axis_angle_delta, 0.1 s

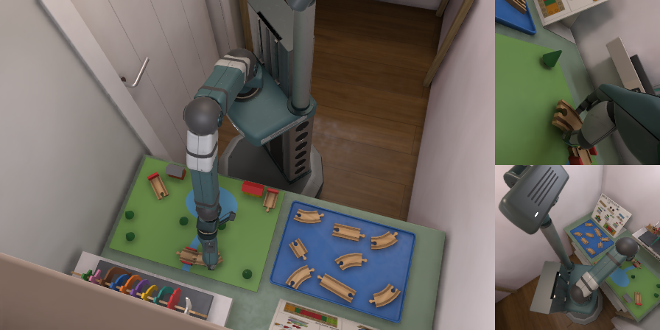R 457 398 822, 24 -12 -96, 42 91 -1, 23, tips 15 21 124, 15 73 125, 6 45 63. Base. Camera 366 778 2308, -12 -38 -92, -86 51 -9

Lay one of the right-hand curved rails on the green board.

position: 0.0 0.0 -0.4; gripper: 0.8; thumb: 0.1 1.4 -0.3; index: 0.2 -1.4 -0.3; middle: 0.0 0.0 0.0
base: 0.0 0.0 0.0
